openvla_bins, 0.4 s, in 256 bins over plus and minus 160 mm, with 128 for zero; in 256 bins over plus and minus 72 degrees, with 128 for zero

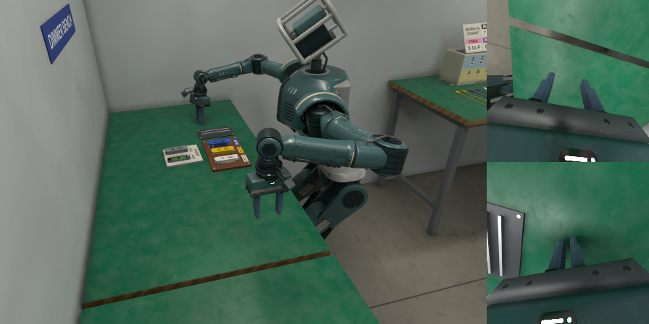R -223 -219 1852, -8 91 42, -69 -35 63, 11. L 67 134 999, 2 86 50, -95 17 -25, 50. Base. Camera 1560, -2 -86 -50

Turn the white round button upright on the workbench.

130 125 129 105 116 149 20 128 128 128 128 128 128 117 128 128 128
